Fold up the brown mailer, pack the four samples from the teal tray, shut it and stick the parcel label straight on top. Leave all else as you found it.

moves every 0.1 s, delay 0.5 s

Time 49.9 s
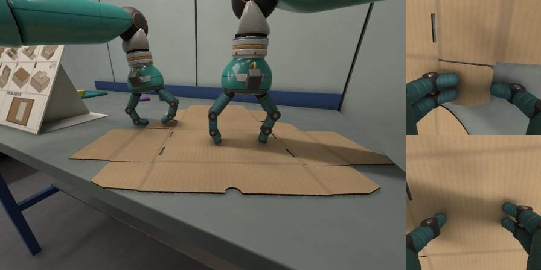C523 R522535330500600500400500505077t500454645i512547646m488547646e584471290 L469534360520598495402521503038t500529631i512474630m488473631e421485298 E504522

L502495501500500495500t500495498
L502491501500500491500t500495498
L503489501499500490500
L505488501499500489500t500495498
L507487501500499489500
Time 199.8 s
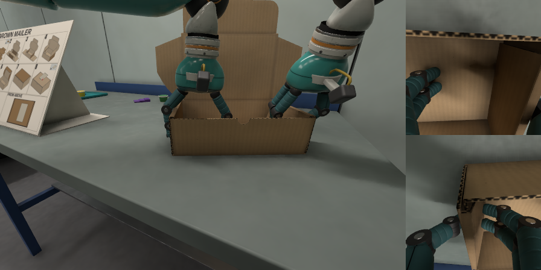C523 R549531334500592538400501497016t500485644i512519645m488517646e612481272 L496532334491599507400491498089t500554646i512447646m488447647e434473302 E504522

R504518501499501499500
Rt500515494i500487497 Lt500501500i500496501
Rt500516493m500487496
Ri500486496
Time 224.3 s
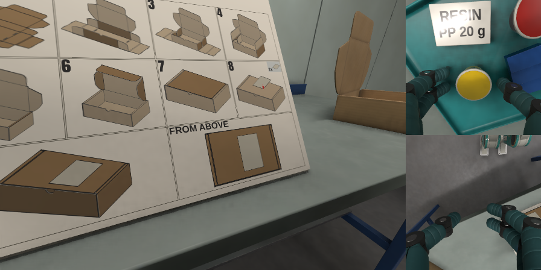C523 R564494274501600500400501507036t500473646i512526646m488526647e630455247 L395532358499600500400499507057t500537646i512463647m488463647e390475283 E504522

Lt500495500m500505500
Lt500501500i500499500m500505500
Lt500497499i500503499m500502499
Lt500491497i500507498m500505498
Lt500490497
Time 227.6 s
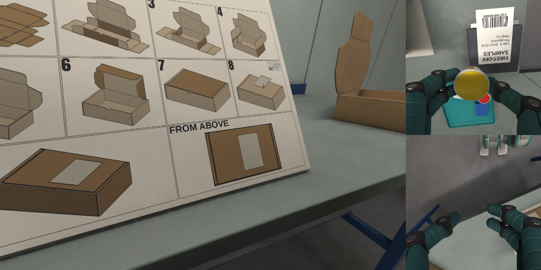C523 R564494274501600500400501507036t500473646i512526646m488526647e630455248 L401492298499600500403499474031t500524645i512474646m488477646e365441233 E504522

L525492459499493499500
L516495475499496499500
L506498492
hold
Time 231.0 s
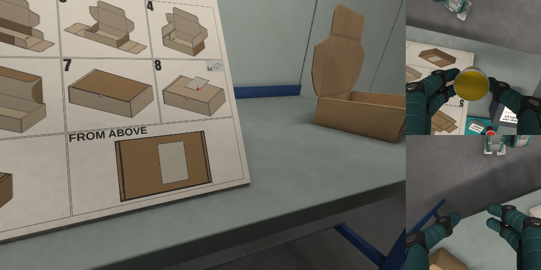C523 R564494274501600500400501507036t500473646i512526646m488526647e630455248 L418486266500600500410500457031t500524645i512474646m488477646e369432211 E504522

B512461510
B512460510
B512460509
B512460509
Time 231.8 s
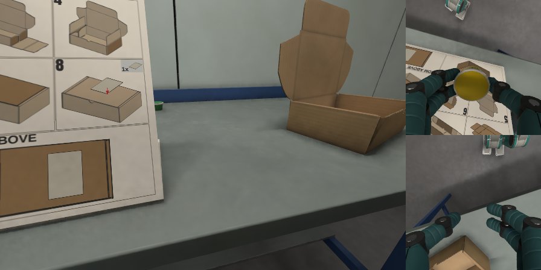C523 R564494274501600500400501507036t500473646i512526646m488526647e632455248 L418486266500600500410500457031t500524645i512474646m488477646e371432211 E504522

B511463509
B511464509
B510465508
B510467508
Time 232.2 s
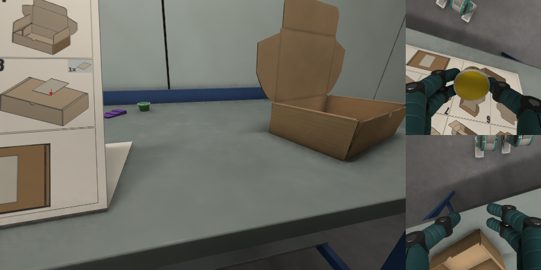C523 R564494274501600500400501507036t500473646i512526646m488526647e632455248 L418486266500600500410500457031t500524645i512474646m488477646e371432211 E504522

B510468508
B509470508
B508472507
B508473506
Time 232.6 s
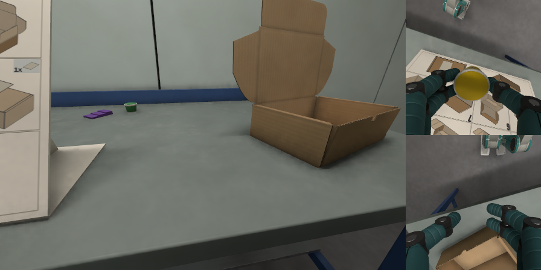C523 R564494274501600500400501507036t500473646i512526646m488526647e632455248 L418486266500600500410499457031t500524645i512474646m488477646e371432211 E504522

B507475506
B507478505
B506480505
B505482504
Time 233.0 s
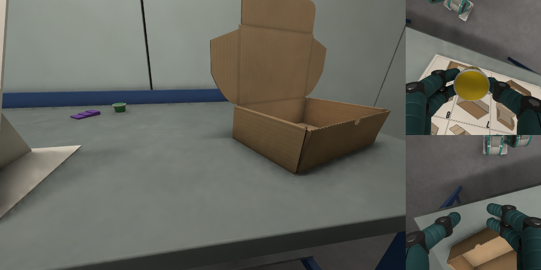C523 R564494274501600500400501507036t500473646i512526646m488526647e631455248 L418486266500600500410499457031t500524645i512474646m488477646e370432210 E504522

B504485504
B504487503
B503490503
B502492502
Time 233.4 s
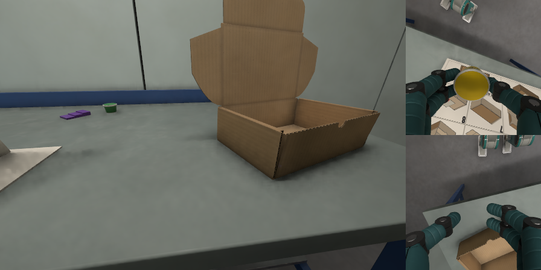C523 R564494274501600500400501507036t500473646i512526646m488526647e631455248 L418486266500600500410499457031t500524645i512474646m488477646e370432211 E504522

B502495501
hold
hold
hold
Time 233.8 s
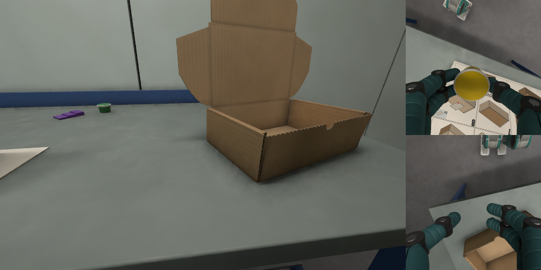C523 R564494274501600500400501507036t500473646i512526646m488526647e630455248 L418486266500600500410499457031t500524645i512474646m488477646e369432211 E504522

hold
hold
hold
hold
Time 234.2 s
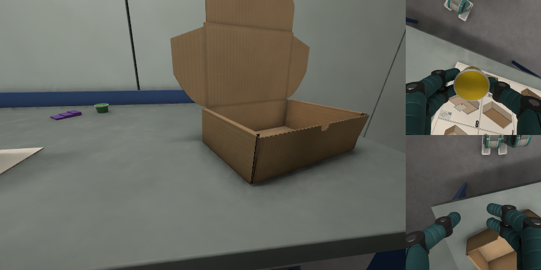C523 R564494274501600500400501507036t500473646i512526646m488526647e630455248 L418486266500600500410499457031t500524645i512474646m488477646e369432211 E504522

L503499500
L521495500
L540492499
L545491499500500499500
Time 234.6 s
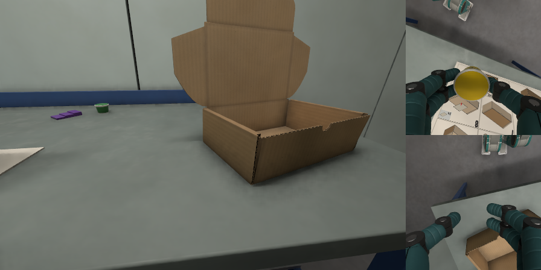C523 R564494274501600500400501507036t500473646i512526646m488526647e630455248 L418486266500600500410499457031t500524645i512474646m488477646e369432211 E504522

L541491500e504531588
L541491499499500499500e518520585
L546490499e536505582
L550489499e547496574
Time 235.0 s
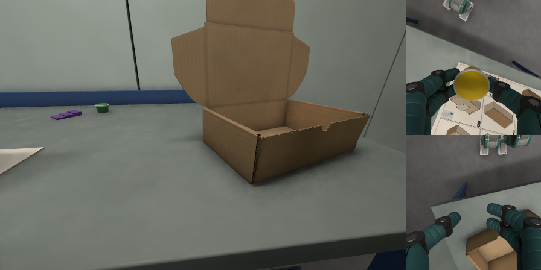C523 R564494274501600500400501507036t500473646i512526646m488526647e630455248 L427484266499600500410499457031t500524645i512474646m488477646e367436224 E504522

L552489499e554489563
L553489499e558486552
L552490499499501499500
L552490500
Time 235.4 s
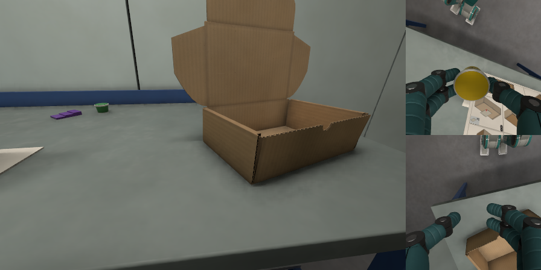C523 R564494274502600500400502507036t500473646i512526646m488526647e630455248 L442480265500600500410500457031t500524645i512474646m488477646e375444261 E504522

L552493505
L552498509
L550503515
L547508520
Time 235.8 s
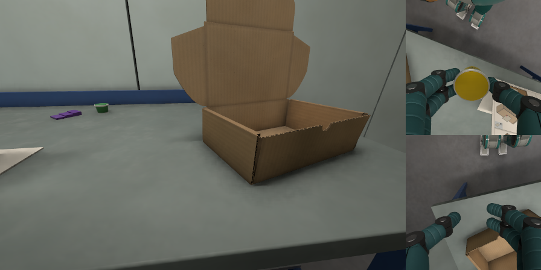C523 R564494274501600500400501507036t500473646i512526646m488526647e630455248 L465475265499600500410499457031t500524645i512474646m488477646e399439284 E504522

L543513526
L538518530
L533523535501501499500
L529525537
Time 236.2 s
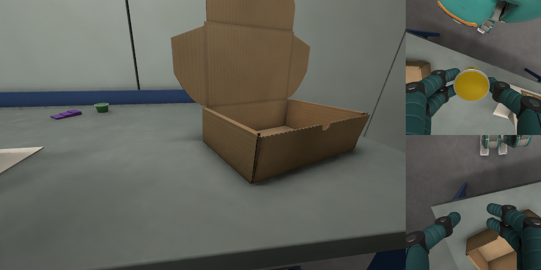C523 R564494274501600500400501507036t500473646i512526646m488526647e630455248 L487473268499600499409499458031t500524645i512474646m488477646e423436294 E504522

L526527538
L524528539
L523528540
L523528540
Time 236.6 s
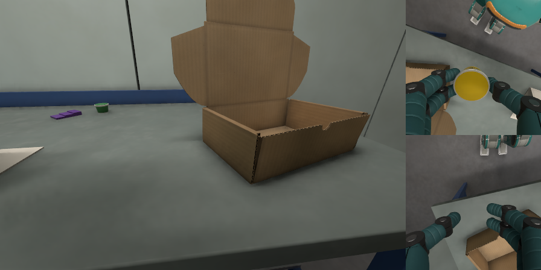C523 R564494274501600500400501507036t500473646i512526646m488526647e630455248 L505479279499600499409499458031t500524645i512474646m488477646e437441298 E504522

L523529539e521514501
L522530538
L520532535501501499500
L516537528
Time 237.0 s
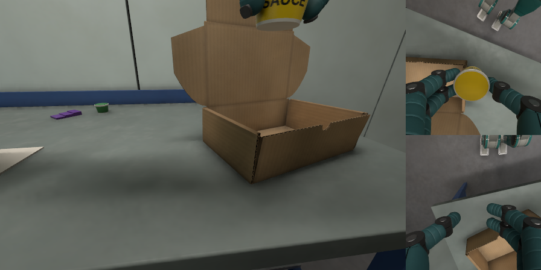C523 R564494274501600500400501507036t500473646i512526646m488526647e630455248 L517491295499600499409499458031t500524645i512474646m488477646e446449300 E504522

L509541516
L503543506
L500544502
L499540500
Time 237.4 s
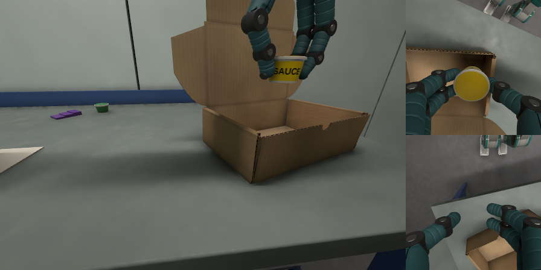C523 R564494274501600500400501507036t500473646i512526646m488526647e630455248 L528503312499600500409499458031t500524645i512474646m488477646e456456300 E504522

L499528500
L499516500t500493498i500507498m500506498
L500507500t500498500i500502500m500501500
Lt500501500i500499500m500499500
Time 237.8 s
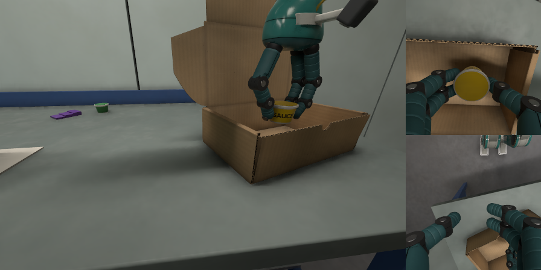C523 R564494274501600500400501507036t500473646i512526646m488526647e630455248 L531521318500600500409500459031t500524645i512474646m488477646e459467300 E504522

Lt500502500i500497500m500497500
Lt500503500i500496500m500496500
Lt500505500i500495500m500494500
Lt500510500i500492500m500490500
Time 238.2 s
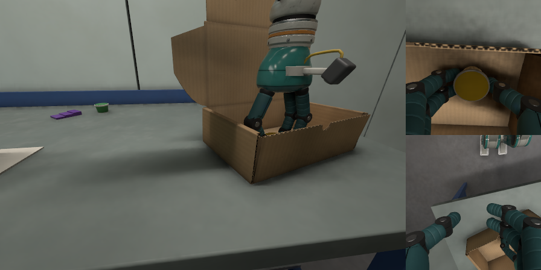C523 R564494274501600500400501507036t500473646i512526646m488526647e630455248 L531532318500600500409500459032t500525645i512474646m488476646e459471300 E504522

Lt500509500
hold
hold
hold
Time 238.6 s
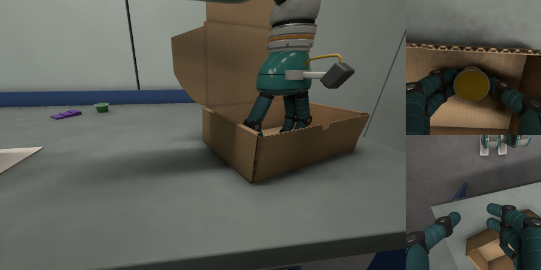C523 R564494274501600500400501507036t500473646i512526646m488526647e630455248 L531532318500600500409500459038t500527645i512471647m488473647e459472300 E504522

hold
L500494500
L500476500
L500459500
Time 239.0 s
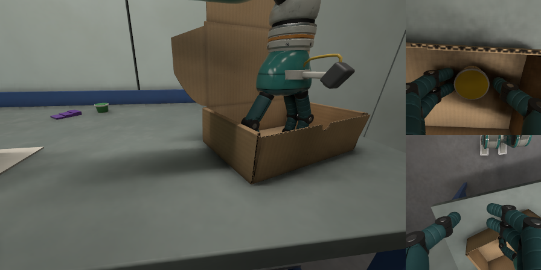C523 R564494274501600500400501507036t500473646i512526646m488526647e630455248 L531532318500600500409500459056t500537645i512464647m488464646e459471300 E504522

L499452500
L496454496
L491456486
L484461476t500503500i500498500m500497500
L479466468e478480501
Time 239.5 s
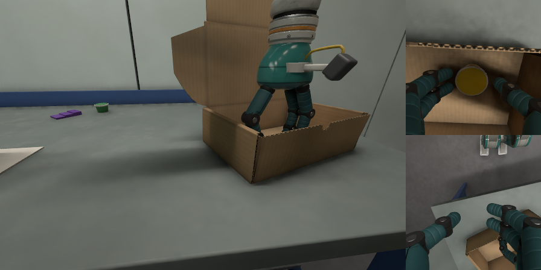C523 R564494274501600500400501507036t500473646i512526646m488526647e630455248 L531525317500600500409500459056t500537645i512464647m488464646e459467300 E504522

L477471464i500498500e476481500
L476472462e477483499
L475472461t500503500i500497500m500497500e478479497
L475473462499499501500e479477495
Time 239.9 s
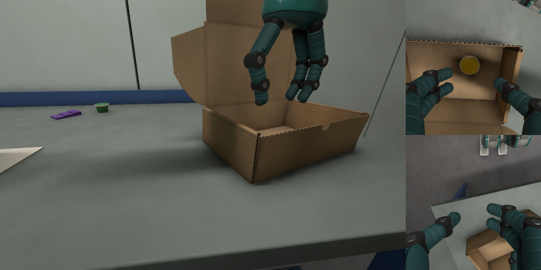C523 R564494274501600500400501507036t500473646i512526646m488526647e630455248 L527503312500600501409501459057t500538645i512463647m488464646e454457300 E504522

L475473462t500502500e480475493
L474473462e478470490
L471476463t500502500i500497500m500498500e475472489
L466478466m500498500e472479489
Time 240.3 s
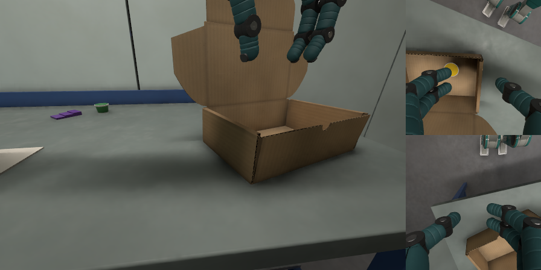C523 R564494274501600500400501507036t500473646i512526646m488526647e630455248 L518492297501600501409501459061t500540645i512462647m488461646e444449300 E504522

L462482470
L457486474
L453492479
L450497485499499500500
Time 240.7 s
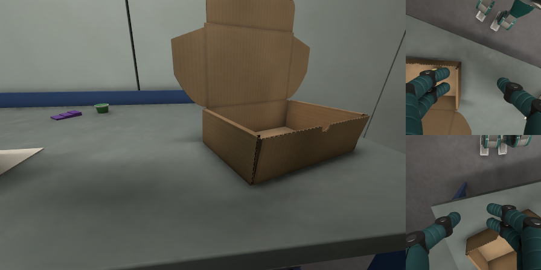C523 R564495274501600500400501507036t500473646i512526646m488526647e630455248 L507481281500600501409501458065t500542645i512460647m488459646e434437296 E504522

L448502490
L448507495
L448510499
L448511501e442514457
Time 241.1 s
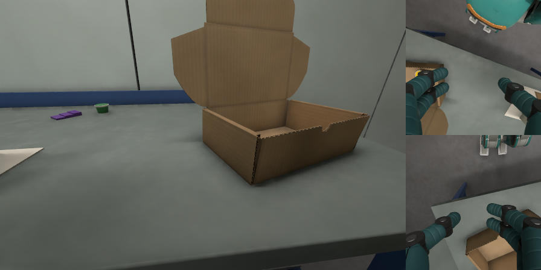C523 R564495274501600500400501507036t500473646i512526646m488526647e630455247 L489474269500600501409501458069t500544645i512457647m488458646e418433291 E504522

L448511501
L448511501500499501500
L448512501
L448512502
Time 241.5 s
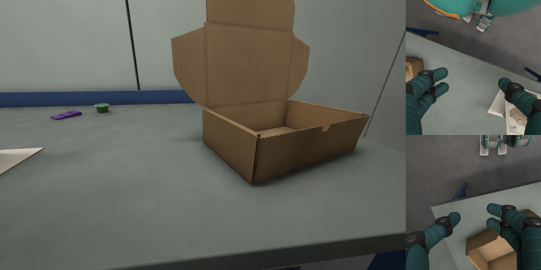C523 R564494274501600500400501507036t500473646i512526646m488526647e630455247 L467475265501600501409501458069t500544645i512457647m488458646e393438280 E504522

L448511501
L448511501e495484412
L454509501501500502500e503489433
L473505501
